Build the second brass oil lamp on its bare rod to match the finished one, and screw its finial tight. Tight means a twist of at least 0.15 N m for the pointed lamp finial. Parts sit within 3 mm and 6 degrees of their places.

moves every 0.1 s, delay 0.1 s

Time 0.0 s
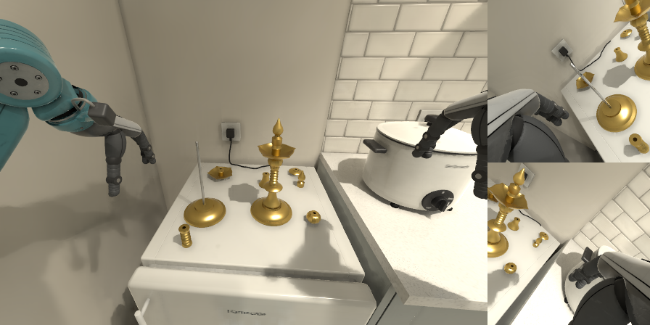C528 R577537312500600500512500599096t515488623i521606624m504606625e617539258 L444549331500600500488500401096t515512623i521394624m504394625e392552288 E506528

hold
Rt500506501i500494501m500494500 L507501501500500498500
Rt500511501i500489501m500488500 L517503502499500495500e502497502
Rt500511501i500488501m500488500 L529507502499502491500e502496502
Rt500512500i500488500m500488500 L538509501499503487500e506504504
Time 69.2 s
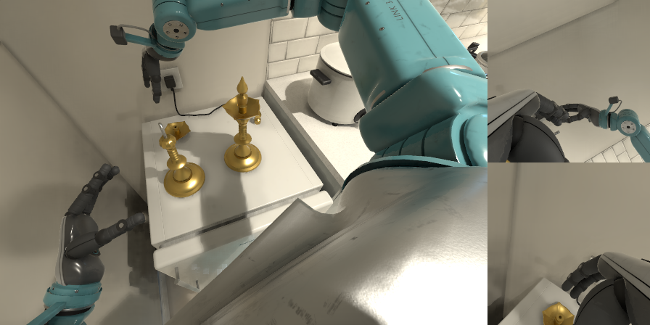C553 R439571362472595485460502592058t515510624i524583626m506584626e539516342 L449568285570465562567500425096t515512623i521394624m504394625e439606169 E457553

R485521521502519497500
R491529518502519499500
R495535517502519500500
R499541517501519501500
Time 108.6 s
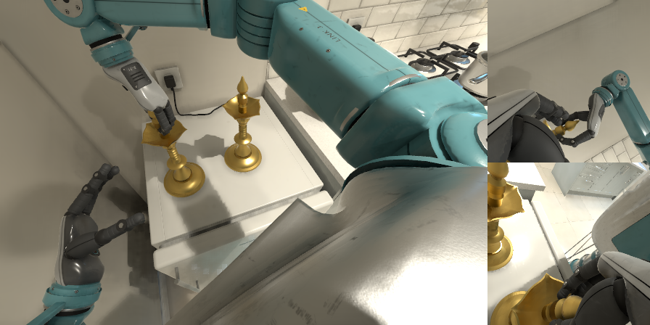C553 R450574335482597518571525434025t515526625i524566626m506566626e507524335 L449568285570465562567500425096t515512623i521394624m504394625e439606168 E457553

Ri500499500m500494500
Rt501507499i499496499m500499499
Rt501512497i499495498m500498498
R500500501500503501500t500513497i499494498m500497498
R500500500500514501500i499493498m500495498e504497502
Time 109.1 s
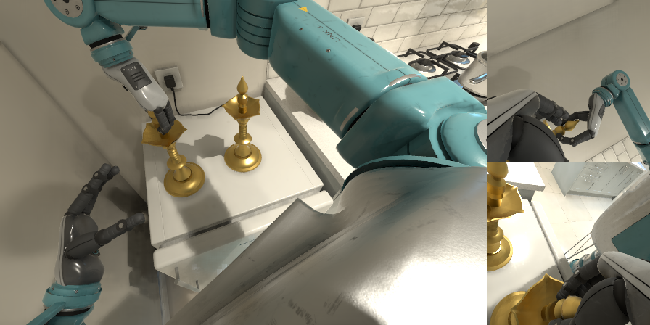C553 R450574334482597518571525434022t515527625i524564626m506564626e507524335 L449568285570465562567500425096t515512623i521394624m504394625e439606168 E457553

R499500499501527500500
R498500499501542500500t502511498
R498500499500553501500e518499509
R498500500500557501500
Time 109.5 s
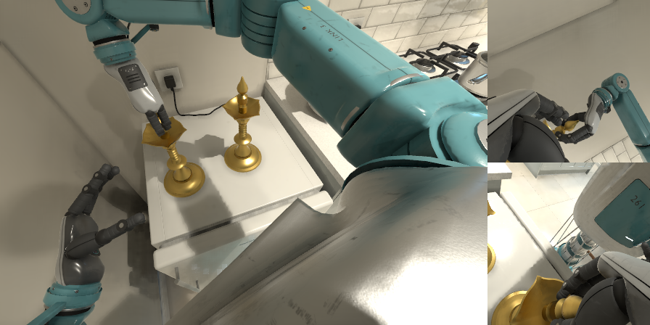C553 R449574335489597524542526413021t514528624i524564626m507564625e510524337 L449568285570465562567500425096t515512623i521394624m504394625e439606168 E457553

R498500500500558500500
R497500501500559500500t503513497i499492498m499494498e527496509
R498500502500559501500t503514496m499493497
R498500502501558501500t503515496e527488505
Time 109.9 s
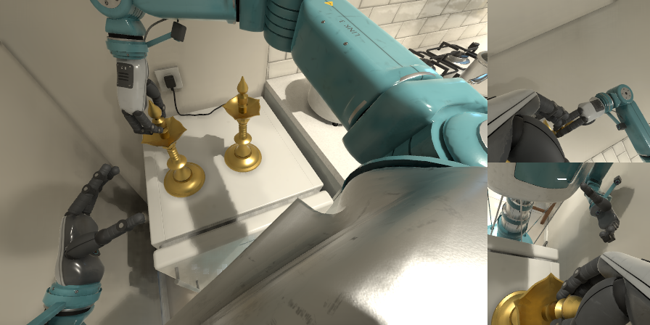C553 R449574334511596524462526411021t514528625i524564626m506564625e520523340 L449568285570465562566500425096t515512623i521394624m504394625e439606168 E457553

R499500502501558500500i498491497
R499500502500558500500e520482500
R500500502500558501500
R500500503501559500500
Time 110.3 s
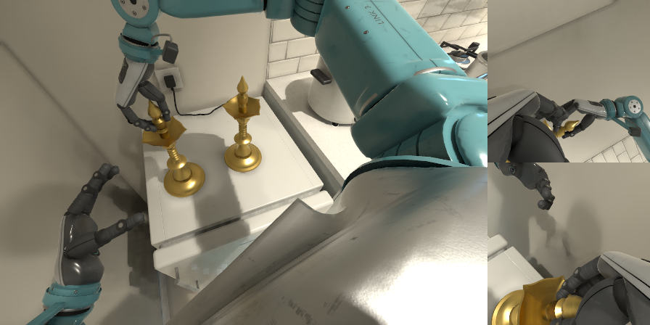C553 R449574335525596508408526471021t514528624i525564626m506563625e529517342 L449568285570465562566500425096t515512623i521394624m504394625e439606168 E457553

R500500503500559500500e499478493
R501500502500558500500
R502500502500558500500e488479490
R502500502500559499500
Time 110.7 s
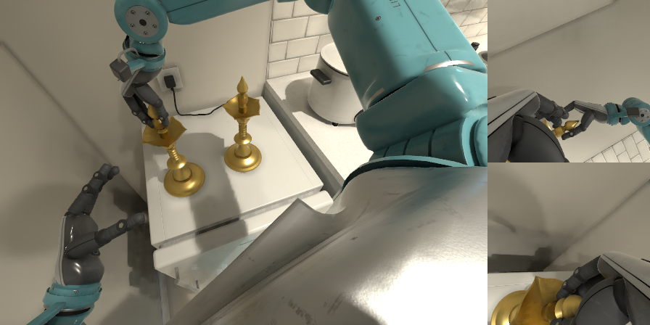C553 R449574335522597486417526550020t514528624i525564625m506563625e530509339 L449568285570465562566500425096t515512623i521394624m504394625e439606168 E457553

R502500501501559499500
R502500501501559499500t503513497i498491498m500495498e474488487
R503500501500559500500
R503500500500559500500t504514496m500494498e474494487
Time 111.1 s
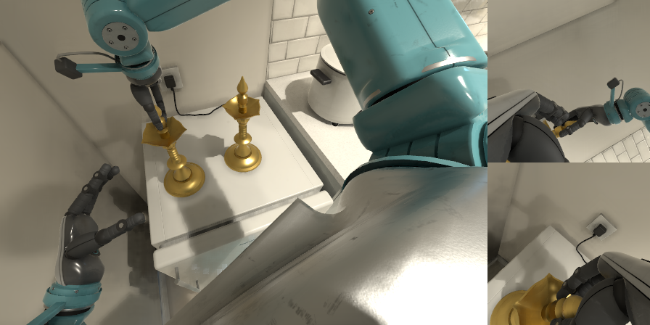C553 R449574335504597475484526595021t514528624i524564626m506563625e522502335 L449568285570465562567500425096t515512623i521394624m504394625e439606168 E457553

R503500500500559500500
R502500499500558500500
R502500499500554500500e480502491
R501500499500534500500
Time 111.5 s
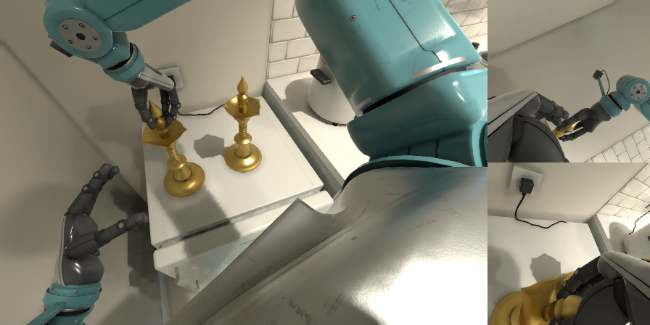C553 R450574335483597481562525574021t515528624i524564626m506563625e512502330 L449568285570465562567500425096t515512623i521394624m504394625e439606169 E457553

R500500500499513500500
hold
Rt502511498i499493498m501497499
Rt501508498i499495498m500498499
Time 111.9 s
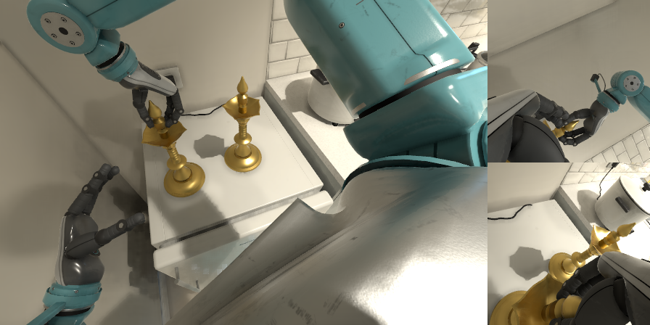C553 R450574335479597486582525552021t515528624i524564626m506563625e508502328 L449568285570465562567500425096t515512623i521394624m504394625e439606168 E457553

Rt500503500i500498500m500499500
R500500501500498500500t500499500i500501500m499500500
R500500501500494500500i500501500m500501500
R499500501500487501500t500499500i500502500m500502500
R498500501500469501500t500498500i500503500m500503500
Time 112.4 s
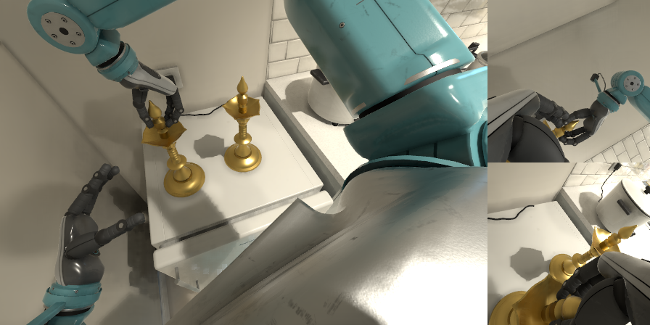C553 R450574335479597486580525555024t515525625i524565626m506564625e508502329 L449568285570465562566500425096t515512623i521394624m504394625e439606168 E457553

R498500501500451500500t500495500i500507500m500506500
R498500501500443500500t500496500i499505500m500507500e521498509
R498500501500441500500t500499500m501505500
R497500500499440500500m501501500
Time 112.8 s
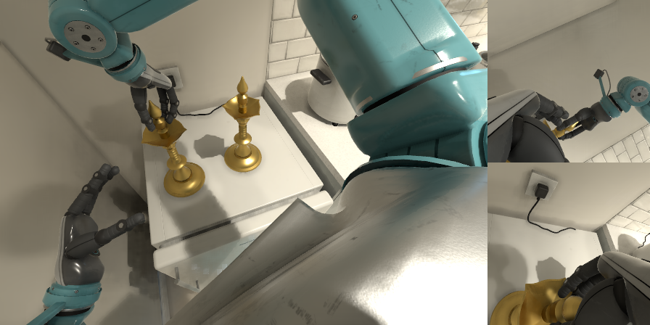C553 R449574335491597476533525591034t515522625i524571626m506570625e515501332 L449568285570465562566500425096t515512623i521394624m504394625e439606168 E457553

R497500499499440500500e525508512
R498501499500440500500
R498500498500440500500
R499500498500441500500i500500499e517516510
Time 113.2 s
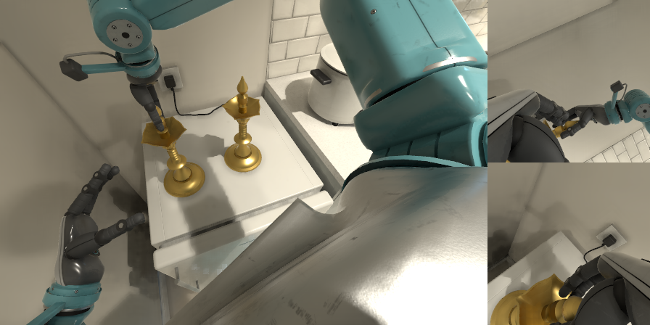C553 R449574335513597478451526583034t515522625i523571626m507571625e526505337 L449568285570465562566500425096t515512623i521394624m504394625e439606168 E457553

R499500498500441500500
R499500498500440500500
R500501498500440500500
R501500498500440500500e492519504
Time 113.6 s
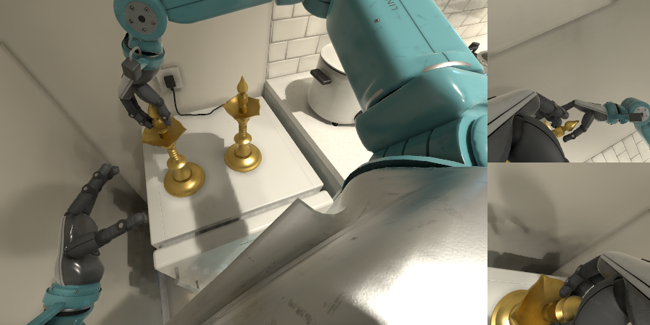C553 R449574335526597496405526516034t515522625i523571625m507571625e531512341 L449568285570465562567500425096t515512623i521394624m504394625e439606168 E457553

R501500498500440499500
R501500497500440500500
R502501498500440500500e476513497
R503500499500440500500
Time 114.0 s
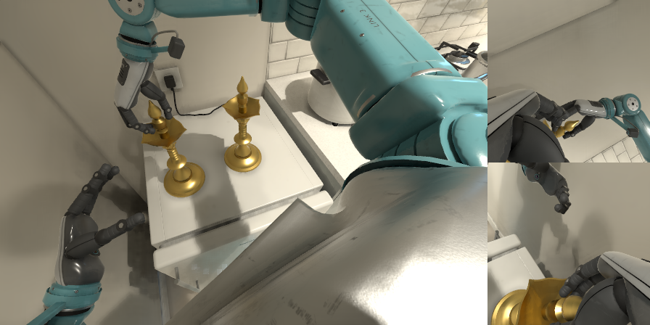C553 R449574335520597517427526437034t515522625i523571625m507571625e526521342 L449568285570465562567500425096t515512623i521394624m504394625e439606168 E457553

R502500499500440499500e471506492
R502500499500440499500
R502500500501440499500e474500489
R503500501501440500500
